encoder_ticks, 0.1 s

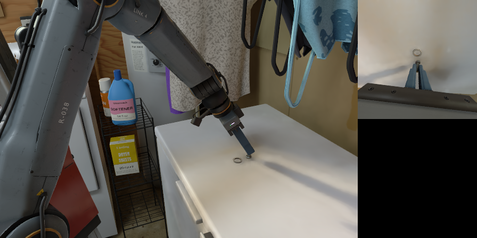R joints -78 25 109 -44 30 78, 313 609 34, 41 28 -87, -57 82 0, 8. Torso joints 530. Camera 503 -174 523, -44 79 -42, 89 45 -7
1164,2332,3292,1549,2391,2938,8,530

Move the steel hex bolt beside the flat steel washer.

1164,2332,3292,1549,2391,2938,38,530
